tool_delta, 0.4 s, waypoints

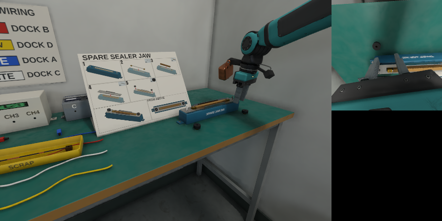R 320 208 646, -7 99 11, -77 1 -64, 42. Camera 278, 0 37 93, 100 1 0

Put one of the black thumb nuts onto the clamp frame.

R524473517495514454500
